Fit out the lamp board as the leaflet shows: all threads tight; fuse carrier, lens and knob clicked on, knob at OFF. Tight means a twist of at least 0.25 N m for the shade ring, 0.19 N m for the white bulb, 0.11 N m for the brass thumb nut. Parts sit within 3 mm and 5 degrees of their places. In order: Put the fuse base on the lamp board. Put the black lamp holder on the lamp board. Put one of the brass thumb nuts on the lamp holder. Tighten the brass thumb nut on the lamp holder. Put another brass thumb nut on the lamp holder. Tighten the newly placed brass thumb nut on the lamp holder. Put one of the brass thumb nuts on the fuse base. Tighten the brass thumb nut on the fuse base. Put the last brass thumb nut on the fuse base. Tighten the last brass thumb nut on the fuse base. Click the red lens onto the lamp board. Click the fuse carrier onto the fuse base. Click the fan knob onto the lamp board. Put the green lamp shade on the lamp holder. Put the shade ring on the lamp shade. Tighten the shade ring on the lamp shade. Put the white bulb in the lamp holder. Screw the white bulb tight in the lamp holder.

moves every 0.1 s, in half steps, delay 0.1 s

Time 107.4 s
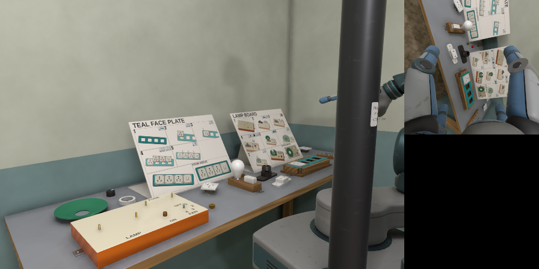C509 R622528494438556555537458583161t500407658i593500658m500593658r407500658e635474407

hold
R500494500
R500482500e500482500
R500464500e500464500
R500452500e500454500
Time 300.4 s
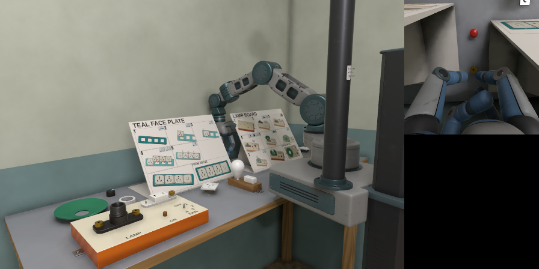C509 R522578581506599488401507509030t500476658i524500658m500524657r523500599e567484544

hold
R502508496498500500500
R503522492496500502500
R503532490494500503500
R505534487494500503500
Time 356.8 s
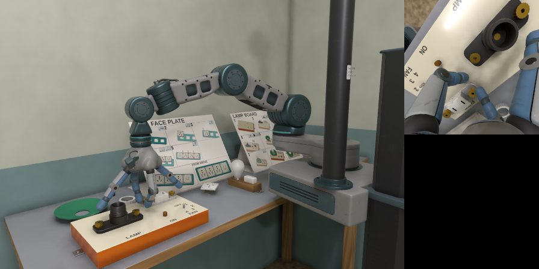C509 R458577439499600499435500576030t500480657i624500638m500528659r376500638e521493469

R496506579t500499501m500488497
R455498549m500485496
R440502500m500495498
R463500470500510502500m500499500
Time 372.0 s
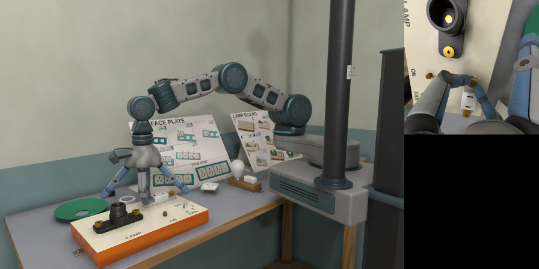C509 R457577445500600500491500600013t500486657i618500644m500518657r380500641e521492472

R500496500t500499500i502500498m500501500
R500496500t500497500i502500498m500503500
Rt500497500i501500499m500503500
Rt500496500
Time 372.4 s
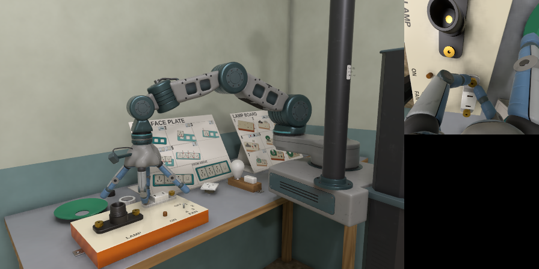C509 R457577445501600500491500600016t500484657i619500643m500519657r380500641e521492472

Rt500496500i503500498m500501500r498500498
R500500500500498500500t500497501i503500497
R500500500500480500500
R500502500500460500500i502500498r498500498
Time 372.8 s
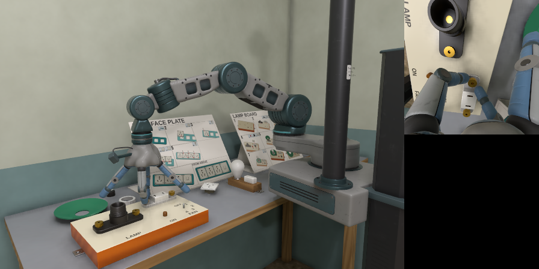C509 R457577445501600500491500600022t500480657i621500641m500521657r379500641e521492472

R502502500500450500500
R502500500500452500500t500499500
R500498500500468500500i501500499r499500499
hold
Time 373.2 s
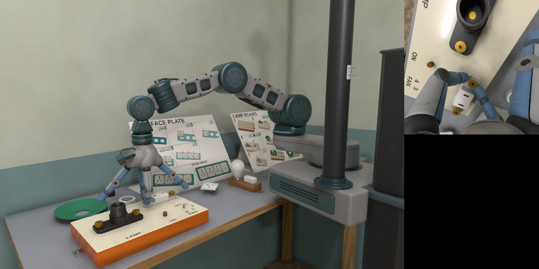C509 R457577445501600500459500591024t500479658i623500639m500521657r377500639e521492472

hold
hold
Rt500505500m500495500
R500502500
Rt500505500
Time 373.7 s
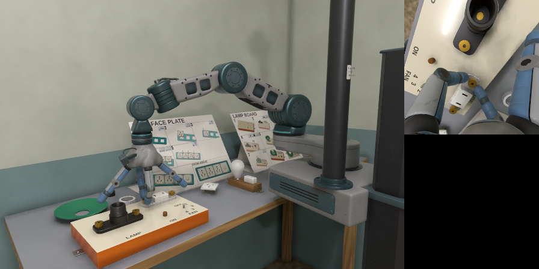C509 R457577445501600500454500589023t500479658i624500639m500521657r376500638e521492472

Rt500505500m500501500
Rt500505500
Rt500503498m500493497
Rt500510493i498500502m500479489r504500504
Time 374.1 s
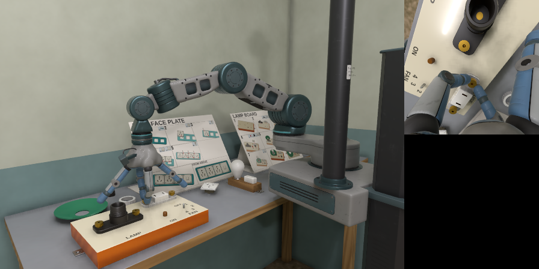C509 R457577445501600500454500589016t500485658i624500639m500520658r376500638e521492472

Rt500514490i495500505m500472484r507500506
Rt500509495i493500506m500481490
Rm500488494r506500505
Rm500487493r506500504
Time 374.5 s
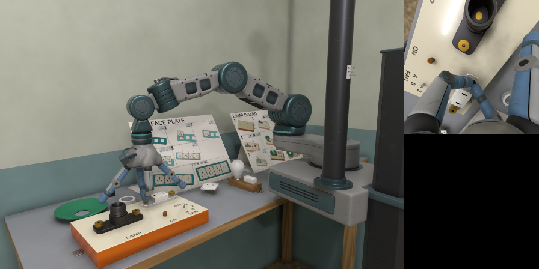C509 R457577446500600500454500589002t500490654i620500642m500511654r382500643e521492472

Rt500507497i496500503m500486492r505500504
Rt500507496i496500503m500485491
Rt500508495i496500503m500484490r504500503
Rt500509495i496500503m500483489r501500500
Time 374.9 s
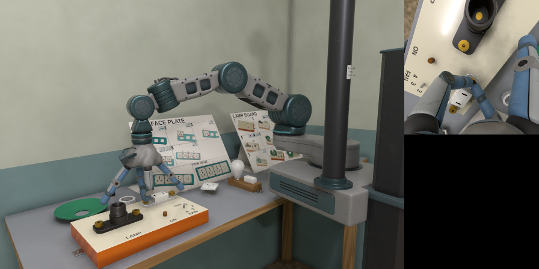C509 R457577446500600500454500589002t500491654i615500646m500511655r387500647e521492472

R502508500i496500502m500482489r499500499
R502510500500504500500t500510494i497500502m500481488r501500500
R502510500500514500500t500511494i497500502m500480487r505500503
R502510500500522500500t500511493i495500503m500479486r506500504e500508500
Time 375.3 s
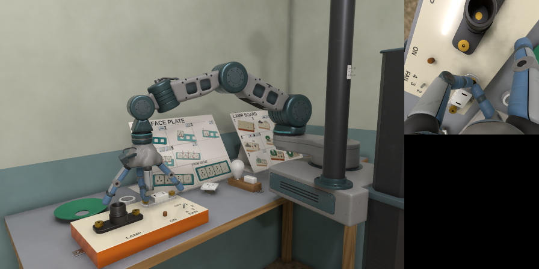C509 R457577446500600500455500589002t500491654i610500649m500511655r388500648e521492472

R502510500500526498500t500512492m500478485r507500504e500508502
R502510500500528498500t500513492m500477484e500508502
R502510498500528498500i496500502m500476484r504500502
R502510498500524500500t500514491i495500502m500475483r504500502
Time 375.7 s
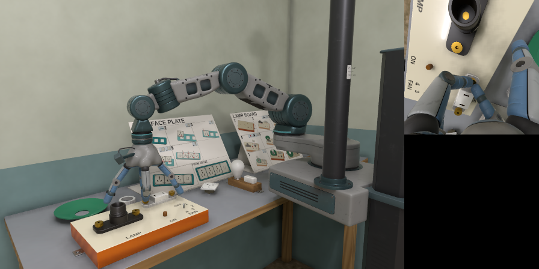C509 R457577446500600500472500596002t500490654i606500652m500511654r396500652e521492473

R502510498500516500500t500515491i495500503m500474482r504500502
R502510500500512498500t500516490i496500502m500473481
R502510500500510498500
R502510500500510498500i497500501r502500501
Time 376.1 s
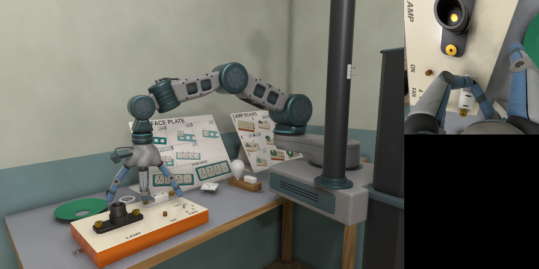C509 R457577446499600500483500599002t500490654i601500654m500511654r399500654e521492473

R502510500500510500500
R502510498500508500500
hold
R500500500500500500500
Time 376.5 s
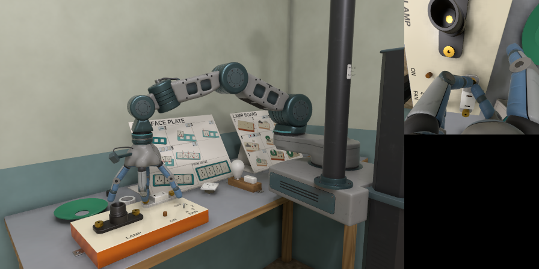C509 R457577446499600500490500600002t500490654i598500655m500511654r401500655e521492472

hold
hold
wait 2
R500502500t500515490
R500502500500500498500t500509494i507500497m500481487r494500497
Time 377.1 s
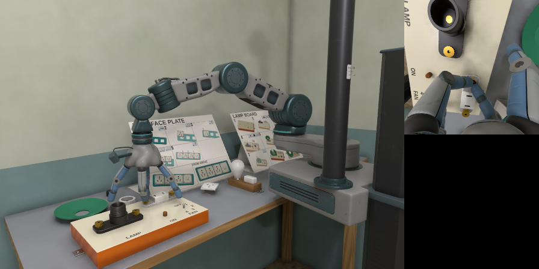C509 R457577446499600500490500599002t500490654i597500656m500511655r401500655e521492472

Rt500498500i518500490m500497497r483500490
Rt500489503i520500487m500509502r481500488
R500502500t500488504i516500489m500511503r483500488
Rt500487505i512500490m500512504r488500490
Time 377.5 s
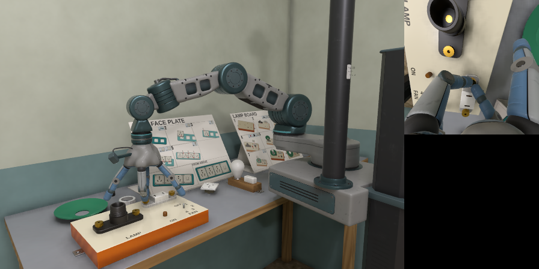C509 R457577446500600500490500599004t500489654i612500648m500512654r388500648e521492472

Rt500495502m500509504
Rt500499500m500503501
R500492502t500501499m500499500
R502480504
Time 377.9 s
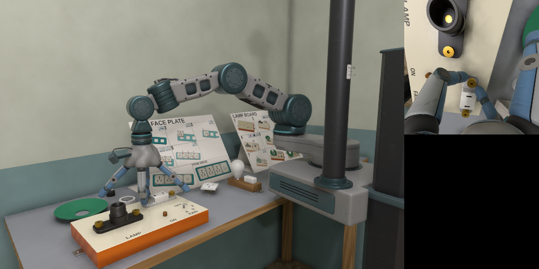C509 R457577446500600500490500599027t500477658i623500639m500523658r377500639e521492472

R512470521499502510500t500501500
R527466547499506530500
R537466569499510546500
R540468572498512559500
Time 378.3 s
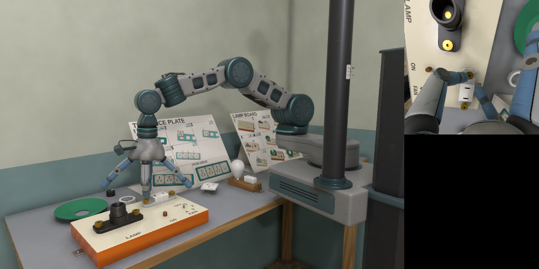C509 R459572450491600500492499600024t500478657i624500638m500522658r376500638e529486477

R538470576496516561500
R539462586496520559500
R540452594496522541500
R539446601499526512500
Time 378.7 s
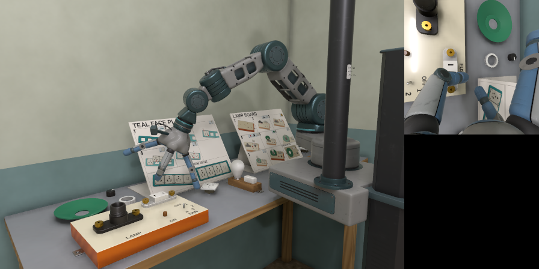C509 R466564468450586502504500600024t500479658i624500638m500522658r376500638e559474487

R535444605502528496500
R535446607502526496500
R536452597502522500500
R530464575501514506500
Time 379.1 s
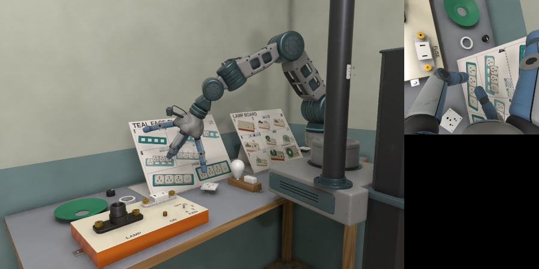C509 R474553490446583512523501597024t500479658i624500638m500522657r376500638e572466494

R517480547501508506500
R508492519
hold
hold
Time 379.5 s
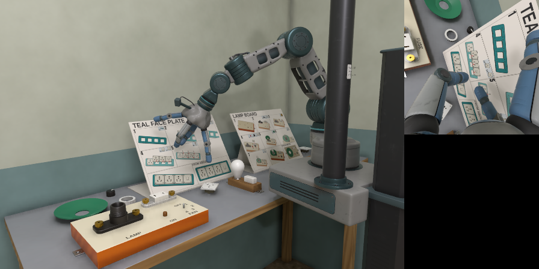C509 R479547501444581516529502596024t500479658i624500638m500522657r376500638e579463498

hold
B497500504
B487500515
B474499531
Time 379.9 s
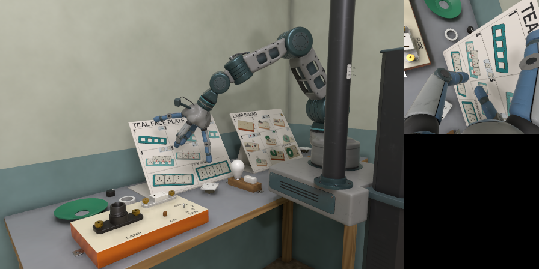C509 R479547500444582516529501596024t500479658i624500638m500522658r376500638e579463497

R501498492 B462498547
B452497558
B445497564
R502498498 B441496567
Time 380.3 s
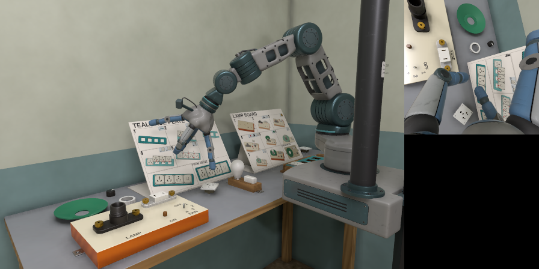C509 R482548469443582508516502599024t500479658i624500638m500522657r376500638e582463479

R502498498 B442496568
B446497563
B452498553
B462498542
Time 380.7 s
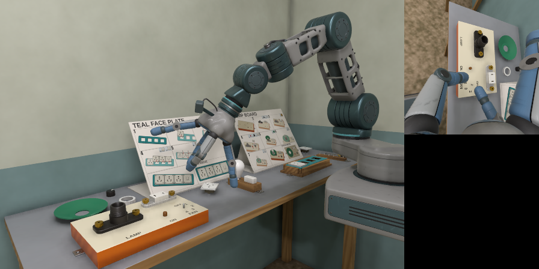C509 R495547421442582497496501600024t500479658i624500638m500522657r376500638e590463452

B474499529
R496502504 B488500512
R497502508
hold
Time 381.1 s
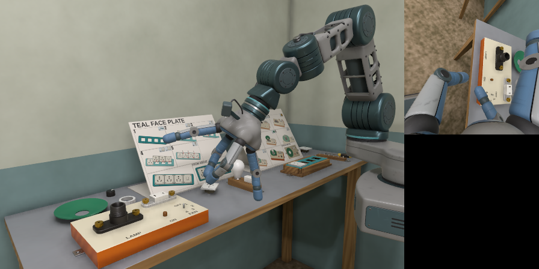C509 R505547400443581492487501599024t500479658i624500638m500521657r376500638e597463440

hold
hold
hold
R507504527500504498500t500502500m500498500 B500500500
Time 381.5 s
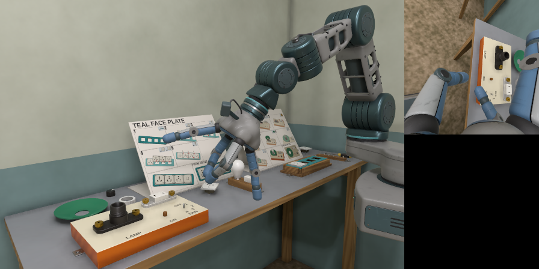C509 R505547401443582491487501599024t500479658i624500638m500521657r376500638e597463440

R516508557500508498500t500504499i499500501m500494498r501500501
R525510586502514500500t500501500i501500500m500499500r499500500
R529512606504520500500
R532512613504524500500m500501501
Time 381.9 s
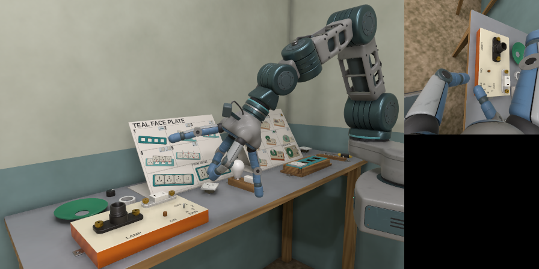C509 R507549409443582494491501600019t500481657i623500638m500518657r376500638e601461444

R532510615504526500500
R532504615504526500500
R530502618502528500500
R530500618502530498500
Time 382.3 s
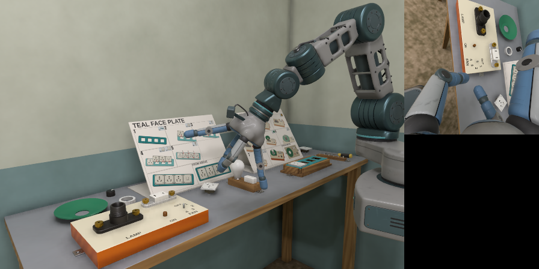C509 R515551437443582508511498599020t500480657i625500638m500519658r375500638e609459450

R530496618502530498500
R530496616500530500500
R530496616500530502500
R530496616500530500500
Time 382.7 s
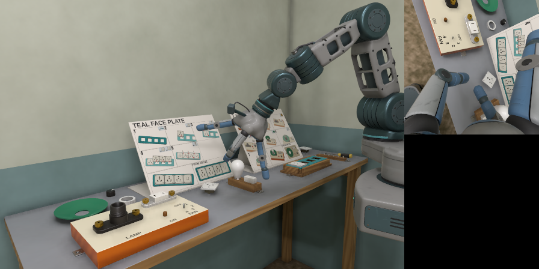C509 R521550462446582520532498595020t500480657i625500638m500519658r375500638e615457456

R530494616500530500500
R530494616498532502500
R530496618498530502500e514506521
R530500616500528502500e508514519
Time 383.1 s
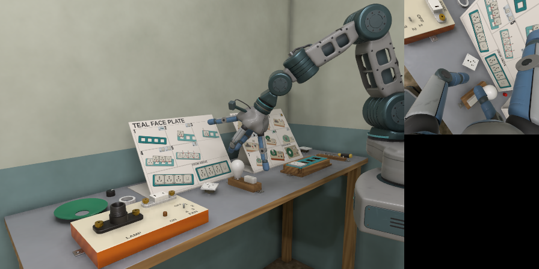C509 R528549488451582531553499585020t500480657i625500638m500519658r375500638e619457461

R532508615500528502500e500512524
R532520611500528504500
R531536609498526502500
R533550603494524497500
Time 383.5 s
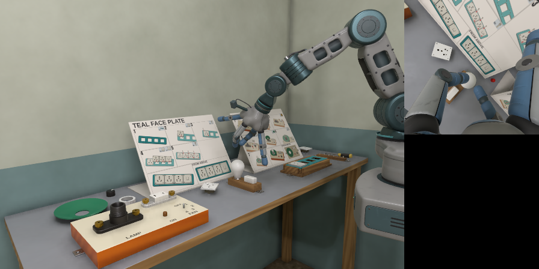C509 R535551512458581540569501572020t500480657i625500638m500519658r375500638e619459466

R534562597489522493500
R531572589489520489500
R531574583491516489500
R525562566495510494500
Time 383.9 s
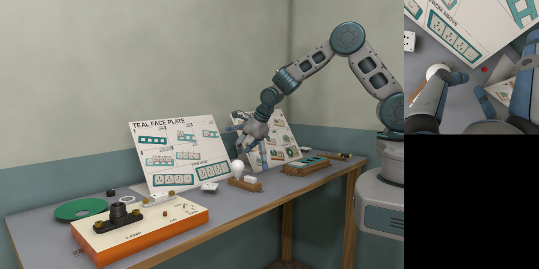C509 R543564534469586540581502559020t500480657i625500638m500519658r375500638e612466477

R519544546
R510522523500500500500
hold
R500500500
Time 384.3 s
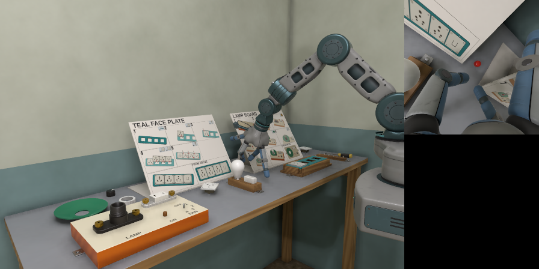C509 R547574544473588539583501556020t500480657i625500638m500519658r375500638e609471485

hold
R500500500502498500500
R500500502504492496500
R502500504505488493500
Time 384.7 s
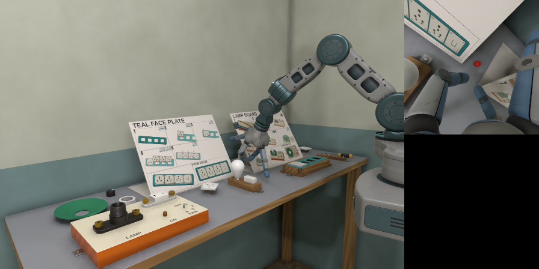C509 R547574544473588539583501556020t500480657i625500638m500519658r375500638e609471485

R503500506505486493500
R502500504503486494500
R502500502504492496500
hold
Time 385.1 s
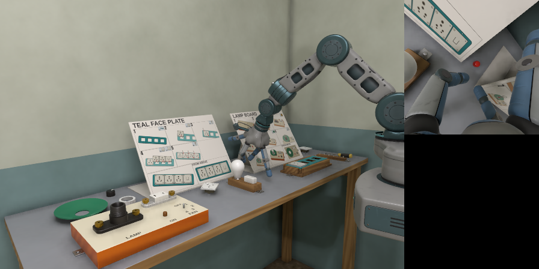C509 R548574545473588540577495564020t500480657i625500638m500519658r375500638e609471485

R500500500500500500500
hold
hold
R509502491491500493500
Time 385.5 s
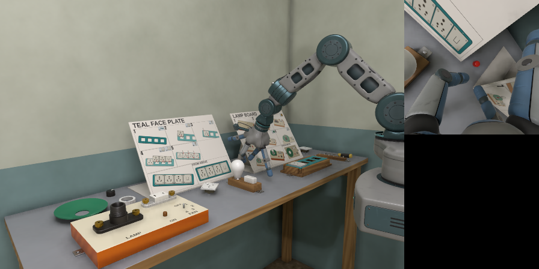C509 R548575546473588540576494565020t500480657i625500638m500519658r375500638e609471485

R520506482480500486500
R528508479471500477500
R532510479463500472500
R528512475459500470500e477524535
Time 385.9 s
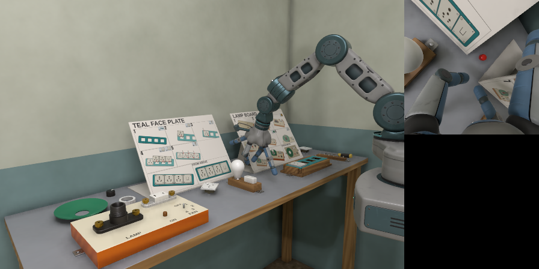C509 R552576542482594529575494565020t500480657i624500638m500519658r375500638e608471487

R524512475459502470500
R522512476458502468500
R518512476459500470500
R516510480467500475500
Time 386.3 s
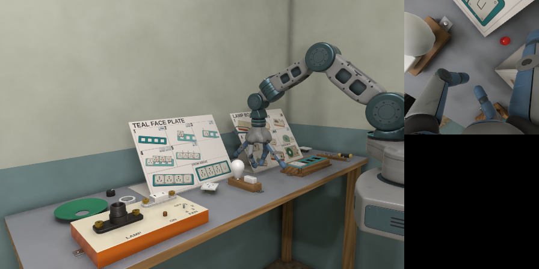C509 R558578536504600499575498566020t500480657i624500638m500519658r375500638e602477495

R514508484476500482500
R507504491487500489500
R502502498
hold
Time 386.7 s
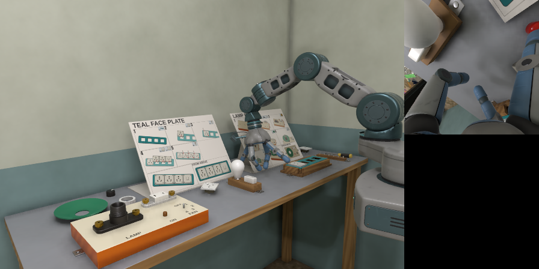C509 R561580532517597481575500566020t500480657i624500638m500519658r375500638e596483500

hold
hold
hold
R487500513
R475500527
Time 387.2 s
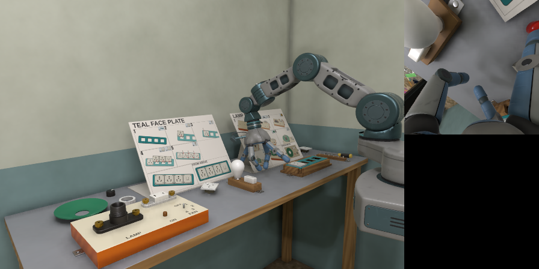C509 R561580532517597481575500566020t500480657i624500638m500519658r375500638e596483500

R467502536
R471504533
R482520520
R493536507
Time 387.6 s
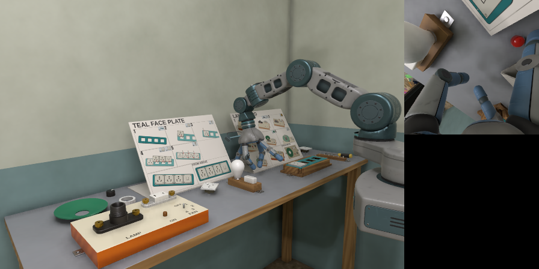C509 R555580539517597481575500566020t500480657i624500638m500519658r375500638e590488504

R498534500
R500522500
R500510500
R502504498
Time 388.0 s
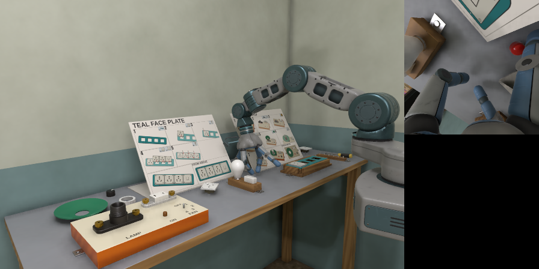C509 R554586540517597481575500566020t500480657i624500638m500519658r375500638e588492505

R509500489e512498497
R520498478
R525498473
R523500473
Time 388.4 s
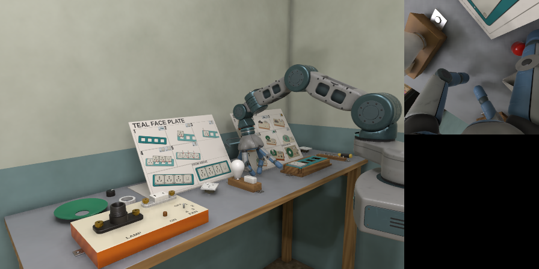C509 R556587537518597481575499566020t500480657i624500638m500519658r375500638e590491504

R523500473498500500500
R525500473
R525500473
R523500471
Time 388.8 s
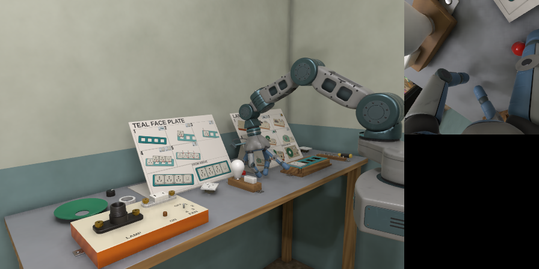C509 R561587532517597481575500566020t500480657i624500638m500519658r375500638e595486502

R523498473
R522498476
R514492484
R504482496
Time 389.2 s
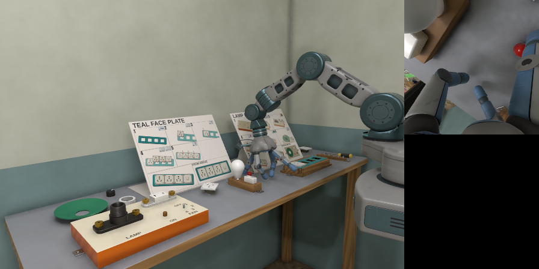C509 R566587526517597481575500566020t500480657i624500638m500519658r375500638e598482499

R500462500
R500450500
R502464500
hold
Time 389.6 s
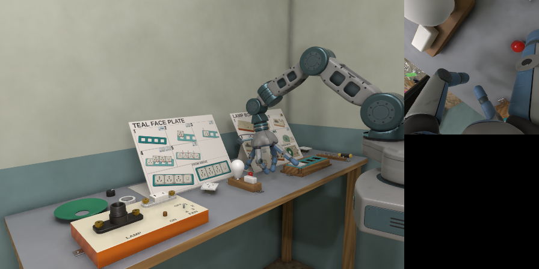C509 R567580525517597481575500566020t500480657i624500638m500519658r375500638e601478497

hold
hold
Rm500501500
Rt500490504i495500504m500511504r505500504
Rt500466507i486500511m500535507r514500511
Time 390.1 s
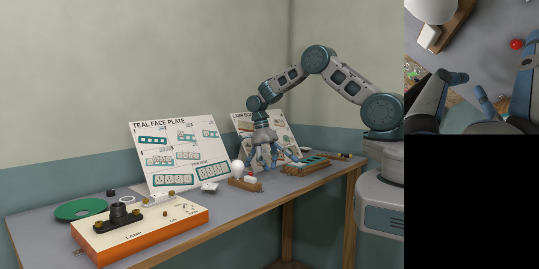C509 R567578525517597481575500566020t500480657i624500638m500519658r375500638e601477496

Rt500447505i476500516m500558504r524500516
Rt500441496i475500515m500562496r525500515
Rt500459493i481500510m500544493r519500510
hold
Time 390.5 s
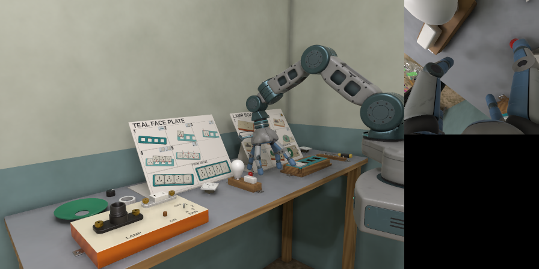C509 R567578525517597481575500566104t500437665i608500650m500561665r392500650e601477496

hold
Rt500498499
R502496498502500502500t500505499i493500500m500495499r507500500
R512478483513502507500t500511499i487500500m500489499r513500500
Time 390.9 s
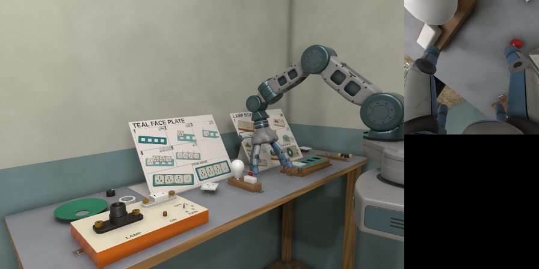C509 R567578525517597481575500566161t500407658i594500657m500593658r406500657e601477496

R525458467524504516500t500511500i488500500r512500500
R537442452539504524500t500512500i488500500m500489500r512500500
R543434445549506531500t500512500i488500500m500488500r512500500
R542430443554508537500t500512500i488500500m500488500r512500500
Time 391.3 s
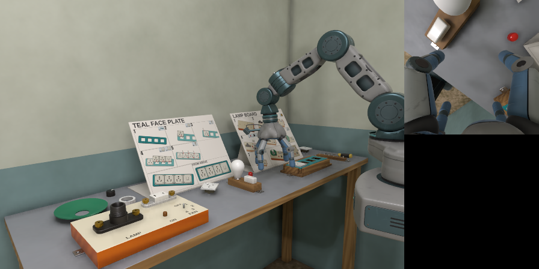C509 R570572521509599493576498565145t500418658i582500658m500583657r418500658e614465484

R537428450552508539500t500511500i488500500m500489500r512500500
R509424473549508541500t500512500i488500500m500489500r512500500
R476422500540508540500t500512500i488500500m500488500r512500500
R439442536523510532500t500512500i488500500m500489500r512500500
